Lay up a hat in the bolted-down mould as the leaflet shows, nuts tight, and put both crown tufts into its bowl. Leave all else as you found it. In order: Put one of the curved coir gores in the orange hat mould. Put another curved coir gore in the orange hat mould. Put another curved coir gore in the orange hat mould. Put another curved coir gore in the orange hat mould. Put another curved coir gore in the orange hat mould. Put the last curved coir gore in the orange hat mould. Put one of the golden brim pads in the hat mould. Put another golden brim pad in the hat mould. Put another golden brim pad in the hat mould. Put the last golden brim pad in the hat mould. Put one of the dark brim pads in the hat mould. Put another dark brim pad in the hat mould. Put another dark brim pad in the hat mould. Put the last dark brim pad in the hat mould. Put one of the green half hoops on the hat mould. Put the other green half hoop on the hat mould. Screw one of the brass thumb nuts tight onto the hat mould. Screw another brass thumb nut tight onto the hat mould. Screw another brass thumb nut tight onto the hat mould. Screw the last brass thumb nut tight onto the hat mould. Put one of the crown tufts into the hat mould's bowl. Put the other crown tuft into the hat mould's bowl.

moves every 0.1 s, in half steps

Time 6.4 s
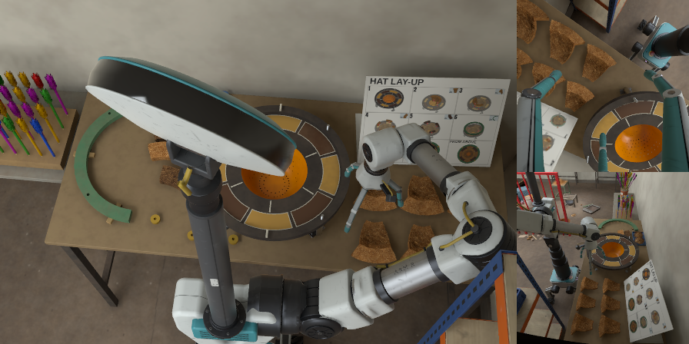C562 R561886427500600500400500506175t500404700i583548700m417548700e598778354

R498498498
B500501503
B500502511
B499504523
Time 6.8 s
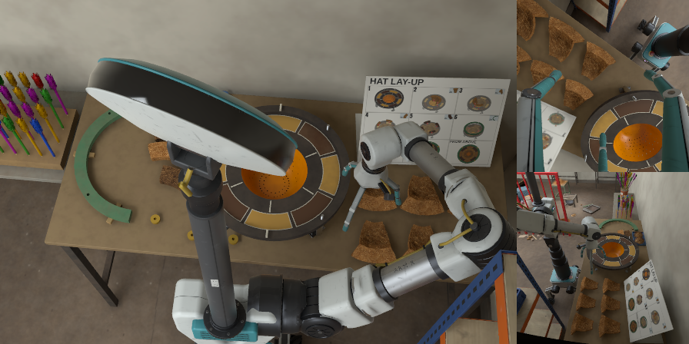C562 R559886429500600500400500504175t500404700i583548700m417548700e597778356

B499507534
B499510544
B499511554
B498512562
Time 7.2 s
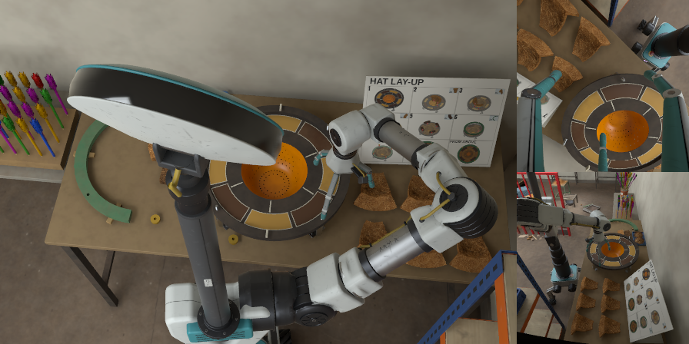C562 R539886440500600499401500489175t500404700i583548700m417548700e589778372

B498513568
B498515573
B498515577
B497516579
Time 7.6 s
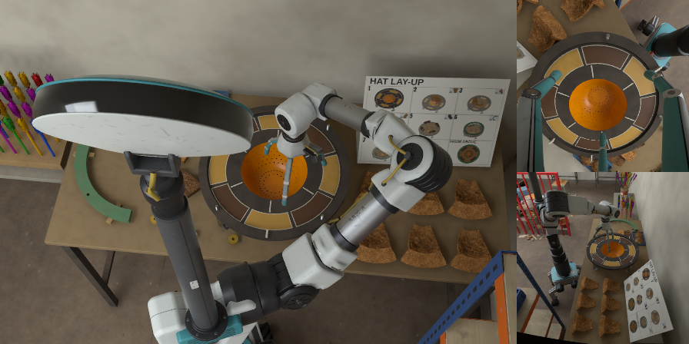C562 R507886452500600499405500467175t500404700i583548700m417548700e571778395

B497516579
B497515577
B498514573
B498513568
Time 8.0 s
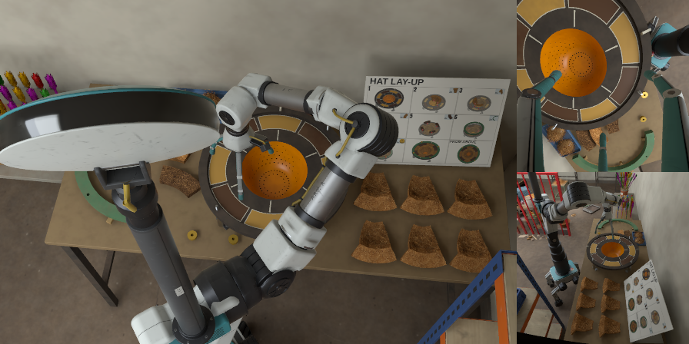C562 R472886455500600499415500447175t500404700i583548700m417548700e548778416

B498512561
B498511553
B499509544
B500506533
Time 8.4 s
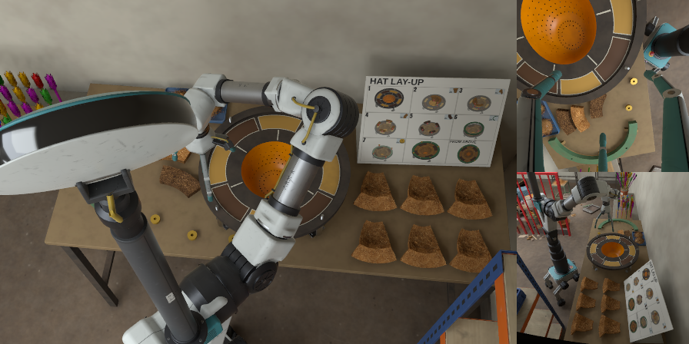C562 R449886454500600500424500435175t500404700i583548700m417548700e528778426

B500504522
B500502511
hold
hold
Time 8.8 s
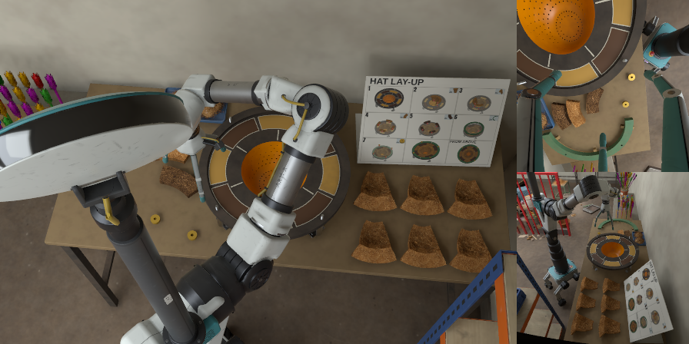C562 R445886453500600500426500433175t500404700i583548700m417548700e523778429

hold
hold
hold
R491482489500490502500t500504500i497498500m503498500
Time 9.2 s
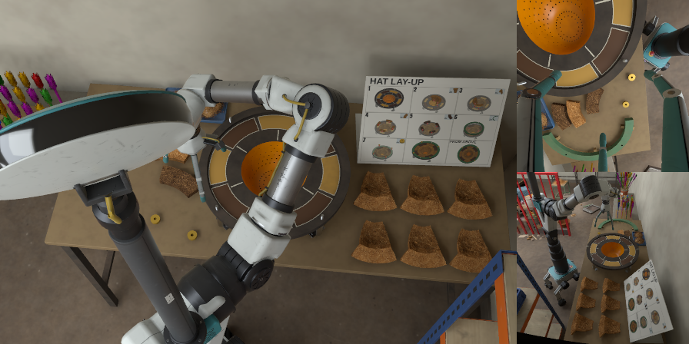C562 R445886453500600499426500432175t500404700i583548700m417548700e523778429

R482466481498480506500t500509500i492495500m508495500
R472442472497466510500t500512500i490494500m510494500
R463422463495456516500t500511500i490495500m510495500
R456396453494444525500t500511500i490495500m510495500
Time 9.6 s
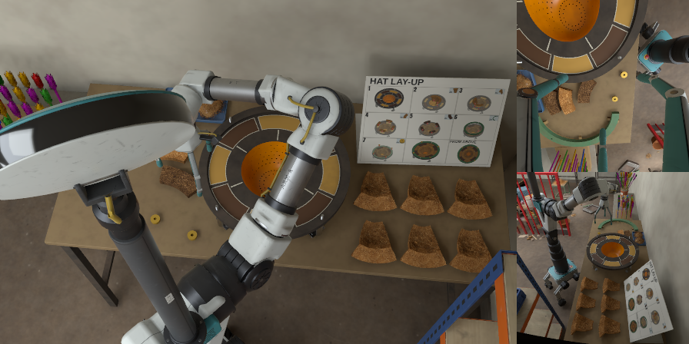C562 R440877449494600497442494419150t500419700i570541700m430541700e526779428

R451376444495434535500t500511500i491495500m509495500
R455362439499432540500t500511500i491494500m509494500
R461358437502432546500t500511500i491494500m509494500
R471356438506436550500t500511500i490494500m510494500e566584503
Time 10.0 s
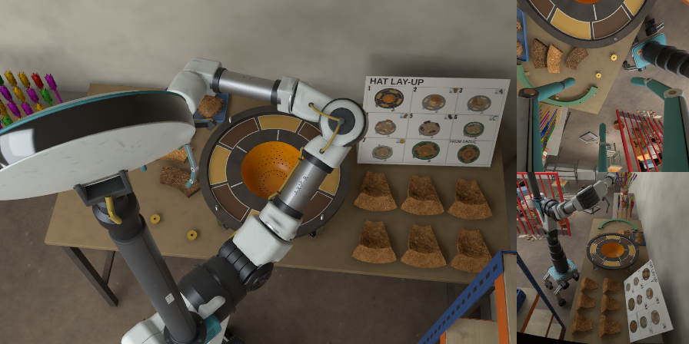C562 R431853438473596489481484403121t500434700i558533700m442533700e536786426

R481354437508438553500t500511500i490495500m510495500e561594507
R493354436515440557500t500511500i490495500m510495500e557602507
R501354436517442559500t500511500i490494500m510494500e547606512
R513354433521446562500t500511500i490494500m510494500
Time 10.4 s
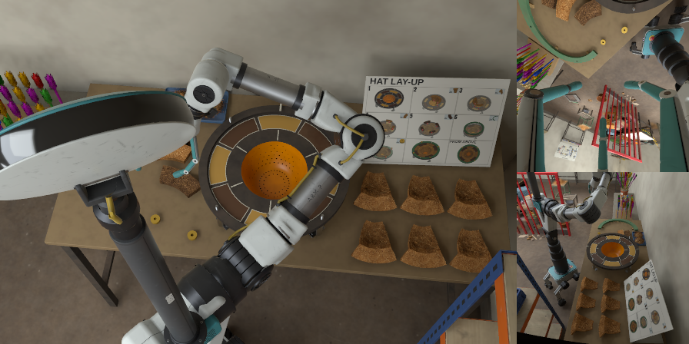C562 R428828427447583483520492402091t500449700i545526700m455526700e546801427

R523356434523450564500t500508499i490494499m510494499
R535360433527452566500t500501500i499500500m501500500
R545364432530454570500t500504500i496497500m504497500
R555370431532458572500t500500501i501500500m499500500
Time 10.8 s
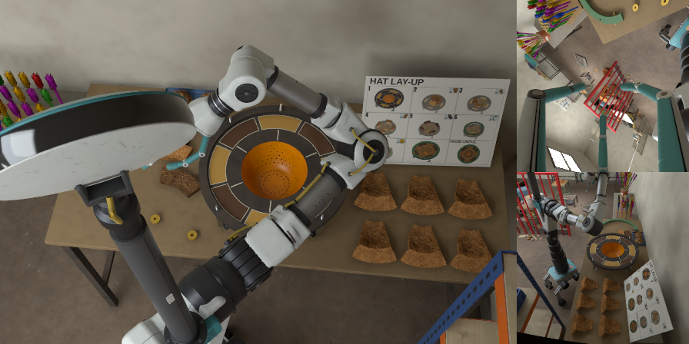C562 R433802416424560476544521413077t500455700i539522700m461522700e550819429

R565374433532462574500
R575382434534466575500t500498500
R583390435534468577500
R589398437535470579500
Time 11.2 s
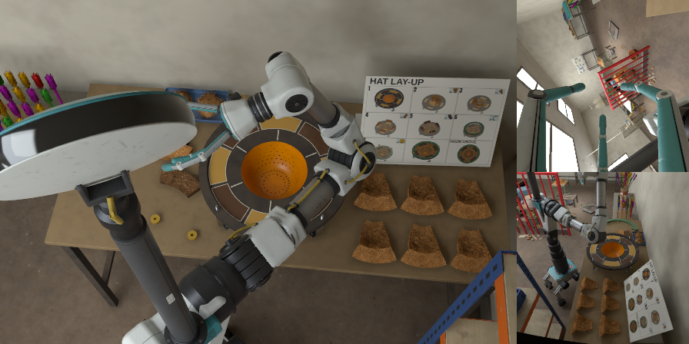C562 R445780405409527468542557430080t500453700i540523699m460523699e547839435

R595406438535474579500e441610535
R601414438535478579500e435602533
R607420439533480582500e428594532
R614428443531482584500
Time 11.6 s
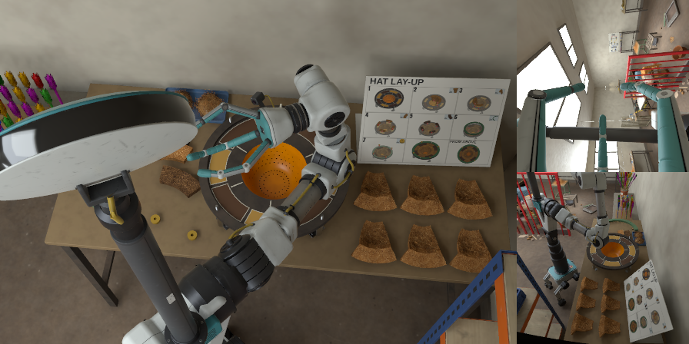C562 R463763395410490458515584448080t500453700i540523699m460523699e537855440

R618436446527482584500
R624442450525484586500
R620452452523486582500
R586468467515490559500
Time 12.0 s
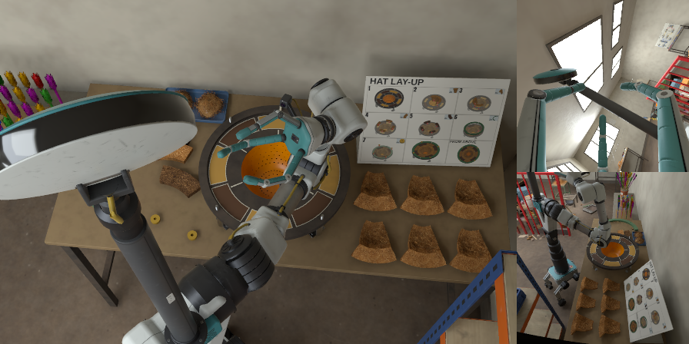C562 R485752386427456447475588460080t500453700i540523699m460523699e521867446

R545484480
hold
hold
hold
hold
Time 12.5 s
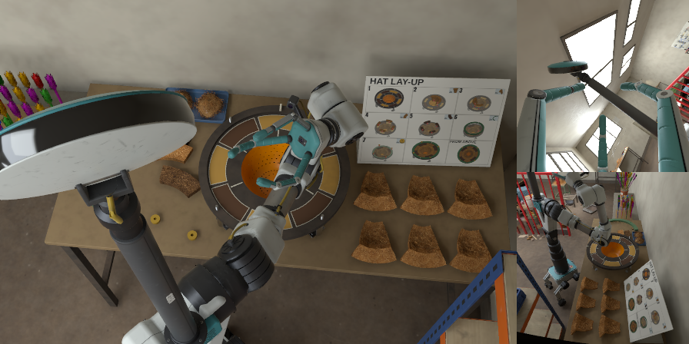C562 R488750385432451445469587461080t500453700i540523699m460523699e516869447

hold
hold
R497494492
hold
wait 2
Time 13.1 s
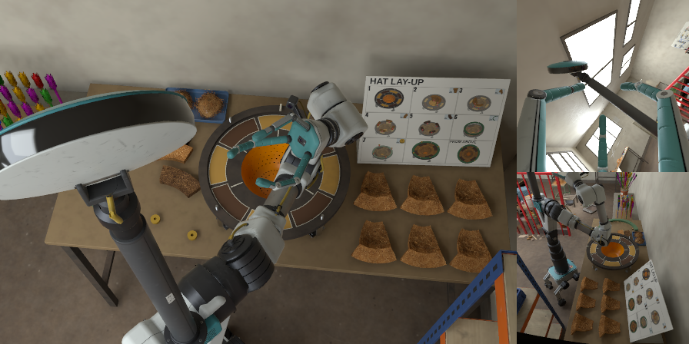C562 R488750385432451445469587461080t500453700i540523699m460523699e517869447

hold
R549490486506496530500
R597482478511492559500
R632480471513488581500
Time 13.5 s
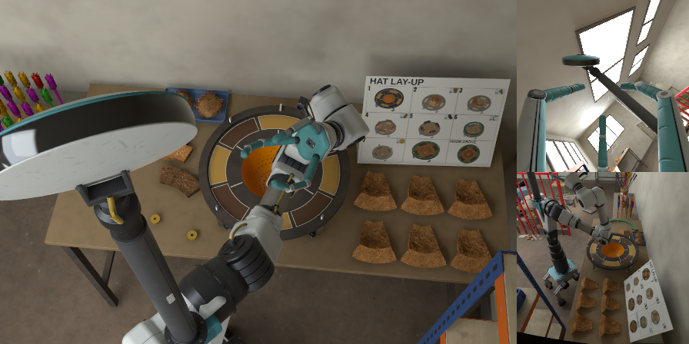C562 R499748383444441442453580463080t500453700i540523699m460523699e511870449

R640484471511486585500
R644492470509484586500
R646498474507484586500
R647508480505482584500
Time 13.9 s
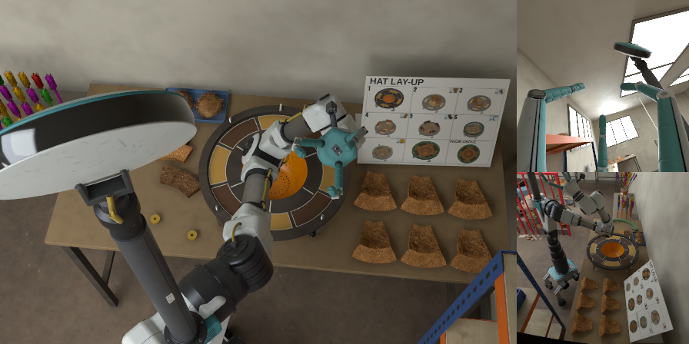C562 R526745379484425436423550461080t500453700i540523699m460523699e491869454

R645516484503482582500
R644528488499480580500
R642536492498478578500
R640544497496476577500
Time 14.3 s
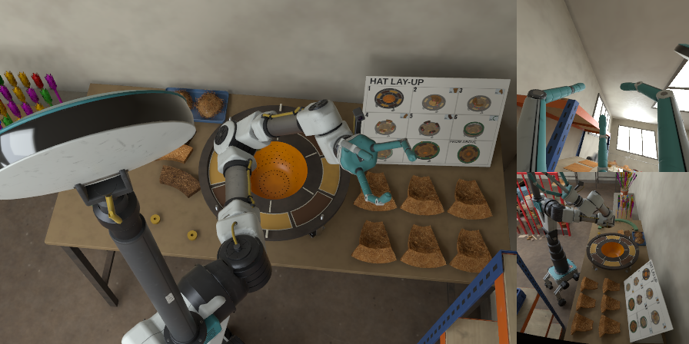C562 R554750378527427437413510451080t500453700i540523699m460523699e473858457

R637550501496476573500
R633560503496474571500
R631568507496472571500
R625574510496470569500
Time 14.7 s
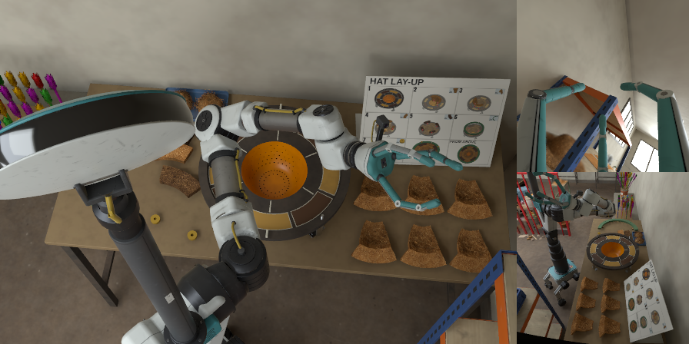C562 R579762380563444446425474439080t500453700i540523699m460523699e462840458

R621580512495468567500
R617586512495466565500
R614592515497464562500
R610598517497464560500e537390487
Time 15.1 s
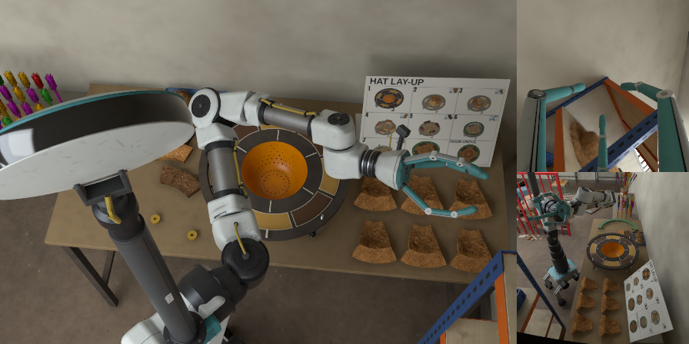C562 R601779385588472462453448429080t500453700i540523699m460523699e461820457

R606602517499462558500e561398485
R606604517499460556500e587410485
R603608514501458556500
R603610510500456552500
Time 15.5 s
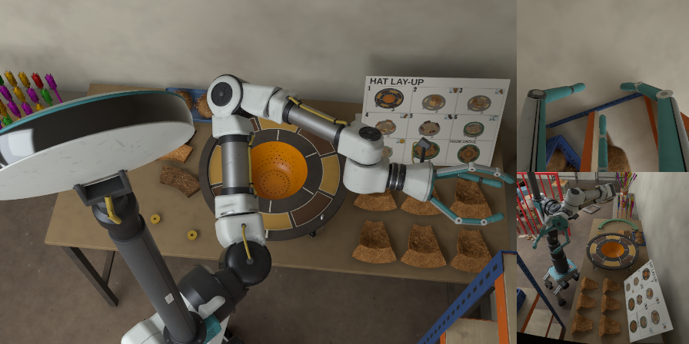C562 R620799390599503484490437423080t500453700i540523699m460523699e474803454

R601610504502454548500
R590602499501458542500
R578590494503462534500
R557570489502470524500
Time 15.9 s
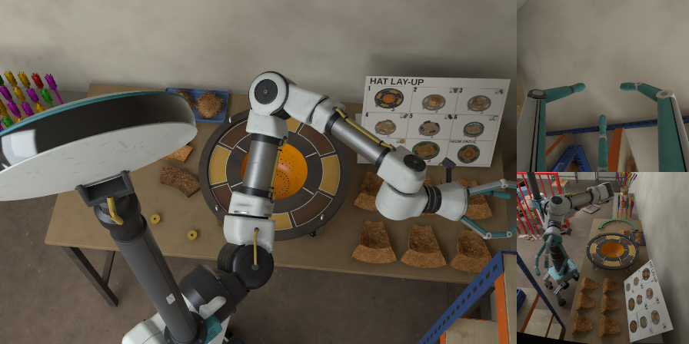C562 R635818392596527508523439424080t500453700i540523699m460523699e499793449

R539552489501478516500
R521530490501486510500
R510512495
hold
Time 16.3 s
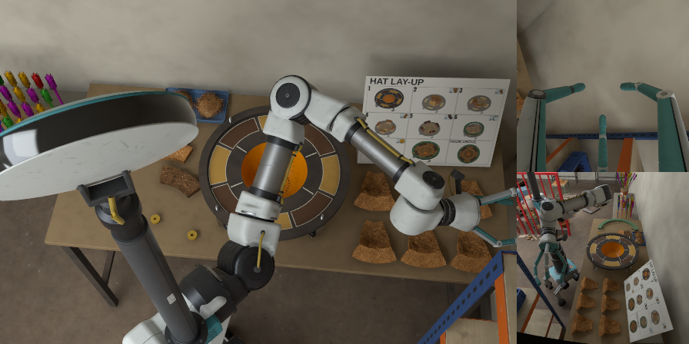C562 R639824392593532516533441426080t500453700i540523699m460523699e510792445

R500498496500500500500
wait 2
R488512499506500505500
R474532500513500513500
R454560504522502526500
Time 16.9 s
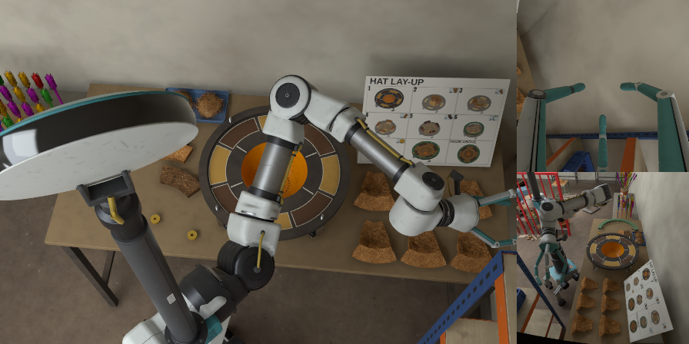C562 R638827392592535516534444424080t500453700i540523699m460523699e510791445

R438582505529504536500
R424602508536506545500
R416616509538506551500
R412624509541508555500
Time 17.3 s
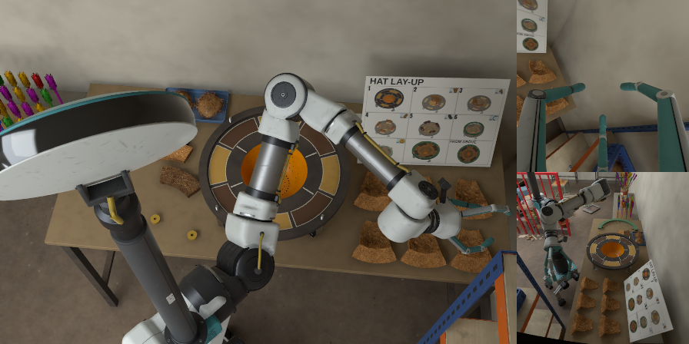C562 R625844394583552522542469415080t500453700i540523699m460523699e507785442

R412626509539510557500
R410626509539512557500
R413626511537512557500
R413626511535514559500
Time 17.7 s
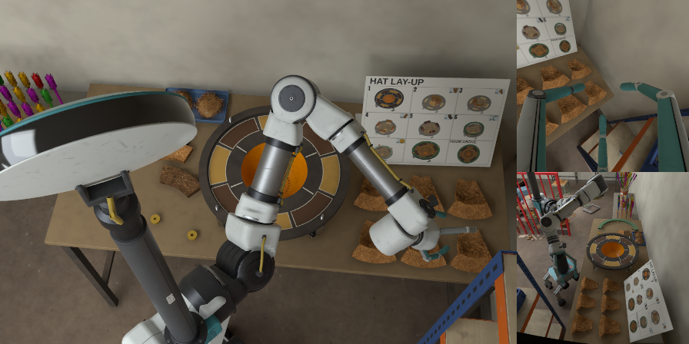C562 R609867397564570531541503409080t500453700i540523699m460523699e511780437

R413628511533516560500e565518483
R413628511529516560500e574544494
R413630511527518562500e581574505
R415630511527518562500e585590509
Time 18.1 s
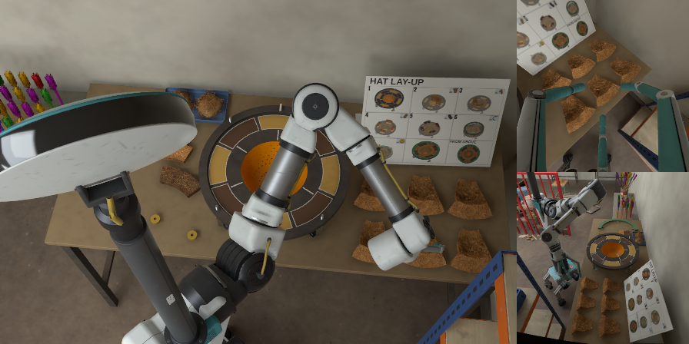C562 R593891399540582540526532409080t500453700i540523699m460523699e523785435

R416628509525520562500e585600505
R420620508521518557500e575602504
R430606508518516551500e564594501
R446580506513512539500e550570494
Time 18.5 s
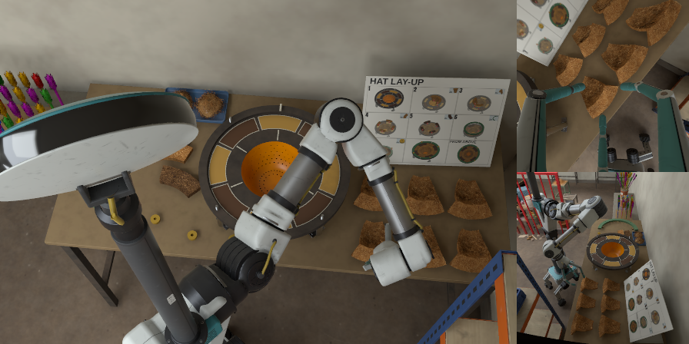C562 R578912402516586548502548412080t500453700i540523699m460523699e536802436

R462554503508508527500e534544493
R476530500505504516500
R484518499503502510500
hold
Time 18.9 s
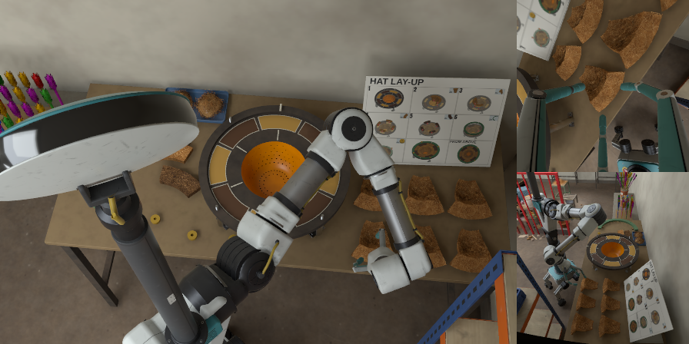C562 R572920403507586551492551415080t500453700i540523699m460523699e541808435

R496504498
hold
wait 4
R500498500
hold
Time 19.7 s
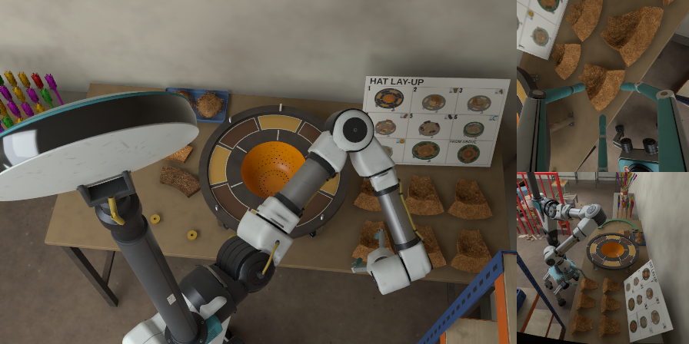C562 R571921403506586551491551415080t500453700i540523699m460523699e541809435

hold
hold
R502512498
R504530498
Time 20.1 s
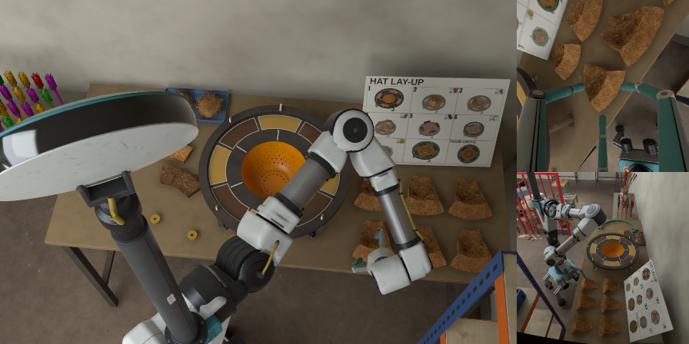C562 R572922403506586551491551415080t500453700i540523699m460523699e541809435

R504546502500500502500e518534495
R502552506e514540501
R501548508
R501540508
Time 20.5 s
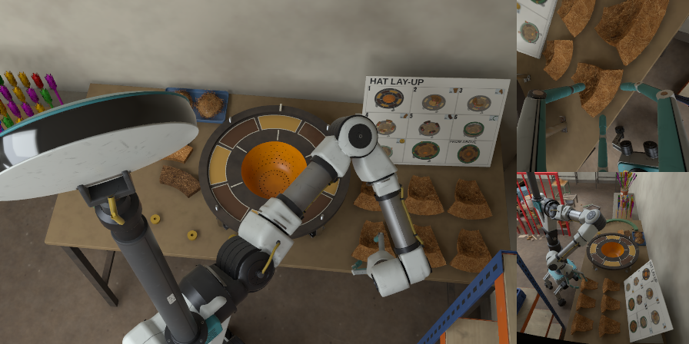C562 R572930404505586551491551415080t500453700i540523699m460523699e544815434

R498532504
R498526502t500503500i497499500m503499500
R498518502t500508500i493496500m507496500
R500512500t500512500i490494500m510494500
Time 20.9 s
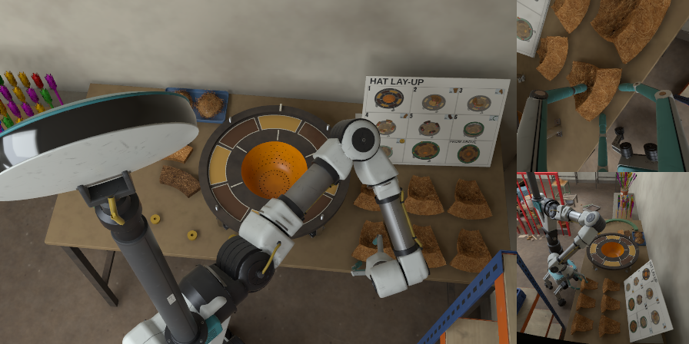C562 R572935405505586551491551415069t500459700i536519699m464520699e545817434

Rt500512499i489495500m510494500
Rt500507499i489495500m511495500
Rt500504499i497500500m503499500
Rt500506499i495498499m505498499
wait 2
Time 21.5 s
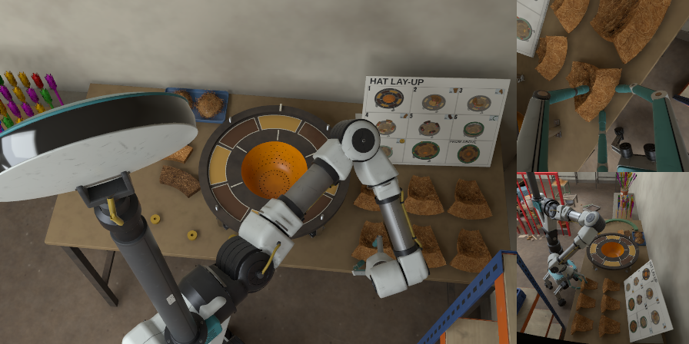C562 R572935405505586551491551415059t500463700i531517699m469517699e545817434

R498478498
R498456500500498498500
R498432506498494494500t500506499i495497499m505497499
R495420514495488490500t500506499i495497499
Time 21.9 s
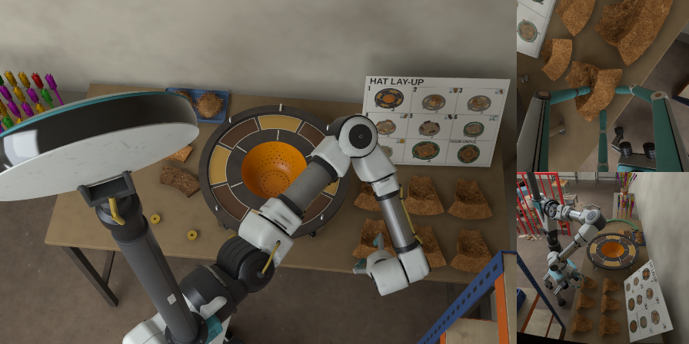C562 R572930405505586551493551414055t500465699i529517699m471517699e543814435

R493402533488478481500
R490386549482466471500
R487372565475456466500
R482366574471450462500
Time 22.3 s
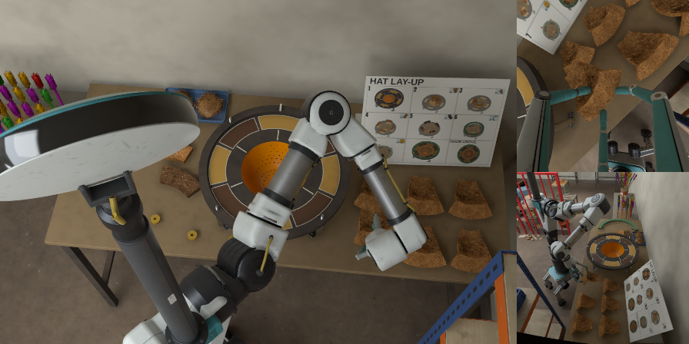C562 R572912412510589544514543411054t500466699i528518699m472517699e523797442

R477368584467444463500
R467374593465440461500
R452392604461438463500
R437412613459436463500
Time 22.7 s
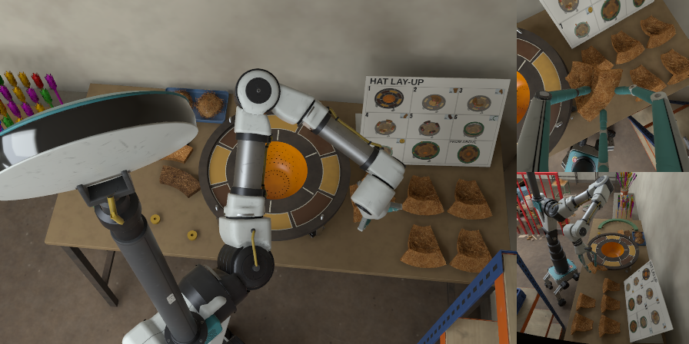C562 R567891427518594530552517416053t500466699i528517699m472517699e483789448

R422442621459436467500
R410466624460438471500
R397486619460440475500
R389498611458442477500
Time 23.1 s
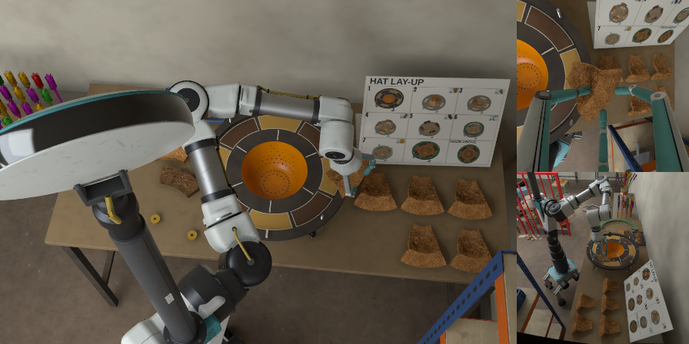C562 R553884447528595515579486440052t500467699i527517699m473517699e444801446

R376508598458442481500e349596446
R370514583459444483500e367592439
R381528562461450487500e395582442
R403544542465458489500t500505499i496496499m504496499e422576452
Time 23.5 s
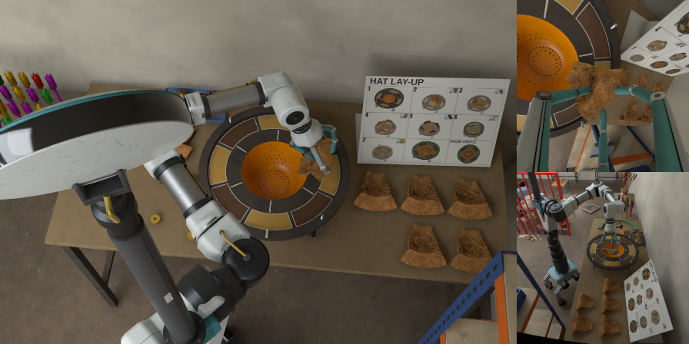C562 R532886462536593502591466475052t500467699i527517699m473517699e419818435

R446564522477472494500
R485576509488484497500
R510570501
R516552499
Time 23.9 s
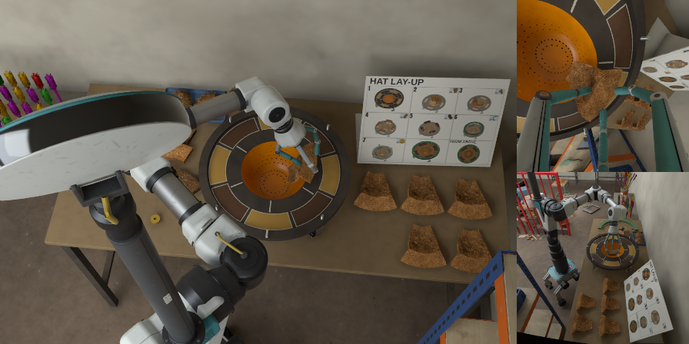C562 R526898465539592496592461491051t500467699i527517699m473516699e415828433

R512528497
R506510496
hold
R500498496
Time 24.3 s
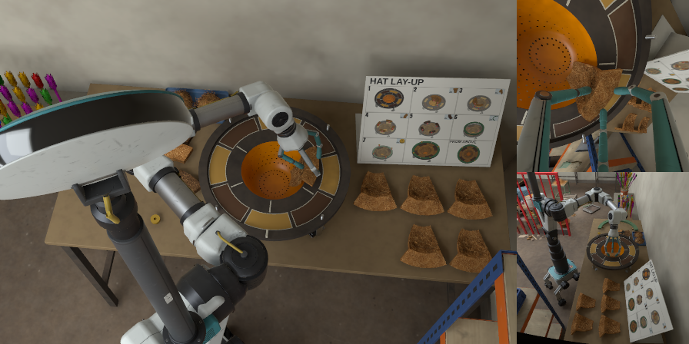C562 R528902465539592496592461491050t500467699i526517699m474516699e416830434

hold
hold
R502514496
R504528496
R504538496498500500500e509520509
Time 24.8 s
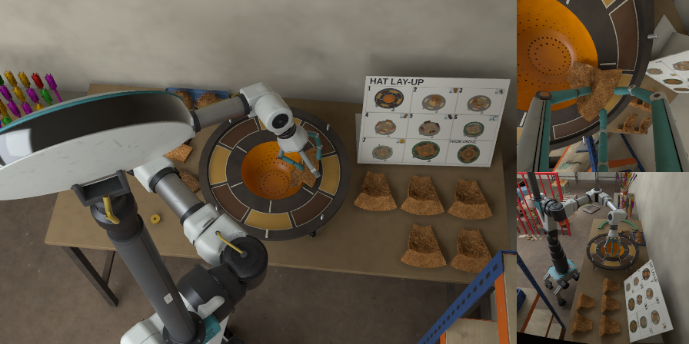C562 R528904464539592497592461491050t500467699i526516698m474516699e416831434

R502538498
R500532498
R500526496t500503500i498498500m502498500
Rt500501500i499499500m501499500
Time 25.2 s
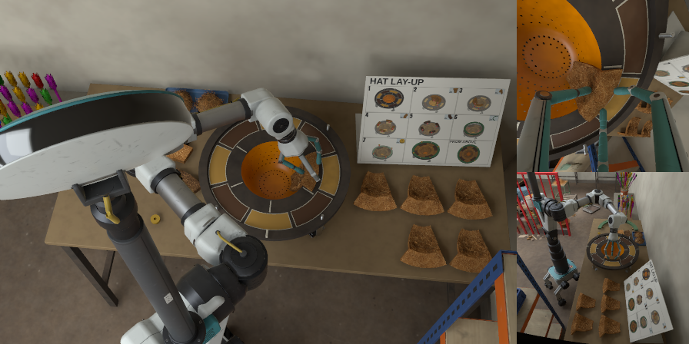C562 R528910464539592496592461491049t500467699i526516699m474516699e416834435

R502506496t500499500i501500500m499501500
Rt500499500i502501500m498501500
Rt500498500i503502500m497502500
Rt500498500i503502500m497502500
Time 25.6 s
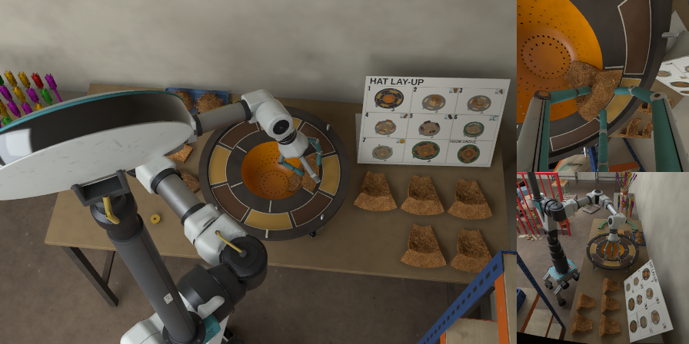C562 R528911464539592496592461491053t500465699i527517699m473517699e417834435

Rt500494500i507503500m494503500
R500498498t500491500i508504500m492504500
Rt500494501i506503501m494503501
Rt500498501i503501501m496502501
